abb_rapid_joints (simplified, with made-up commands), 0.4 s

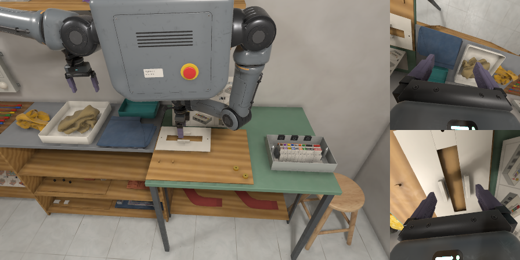R joints 3 0 -39 81 -15 -83 150, 343 6 83, 0 0 -100, 99 -11 0, 94. L joints -12 102 -5 128 -69 -1 129, 310 436 378, 0 0 -100, 0 100 0, 94. Torso joints 741. Base. Camera -668 -65 926, 77 0 -64, -2 -100 -3
T_ROB_R: MoveAbsJ [2.7,0.3,-39.1,81.1,-14.6,-82.8,149.8], v10, fine, tool0;
T_ROB_R: g_MoveTo 94.0;
T_ROB_L: MoveAbsJ [-11.9,102.3,-4.9,127.9,-69.2,-0.8,128.5], v10, fine, tool0;
T_ROB_L: g_MoveTo 94.0;
Set_torso [741.3];
Set_base [0.0,0.0,0.0];

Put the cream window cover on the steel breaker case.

T_ROB_R: MoveAbsJ [4.2,0.4,-41.0,75.1,-13.1,-77.5,149.2], v80, fine, tool0;
